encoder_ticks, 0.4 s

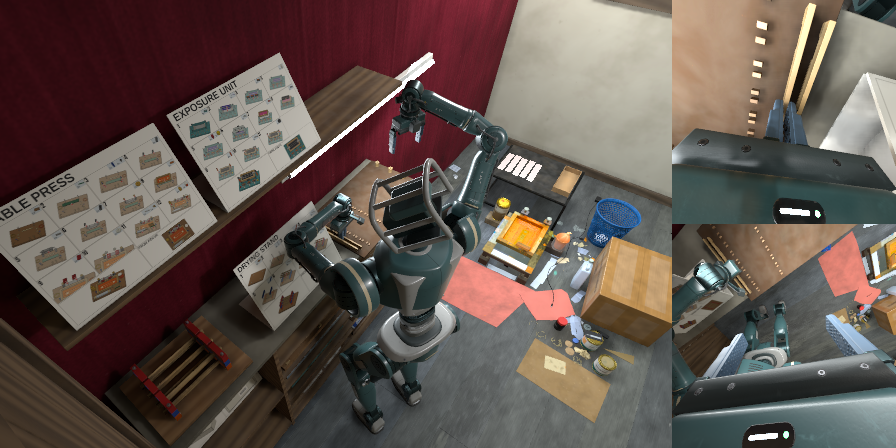R joints 162 35 -129 84 -38 109 -143, 372 -238 498, 0 0 -100, 0 -100 0, 110. L joints 76 7 -92 76 -103 84 -90, 471 -29 28, 0 0 -100, -34 94 0, 5. Torso joints 423. Base. Camera -525 638 1430, 57 -36 -74, -55 -84 -1
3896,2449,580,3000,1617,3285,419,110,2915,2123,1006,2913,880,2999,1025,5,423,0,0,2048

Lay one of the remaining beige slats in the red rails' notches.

3896,2449,580,3000,1617,3285,419,110,2955,2132,1031,2952,910,3041,1053,0,423,0,0,2048
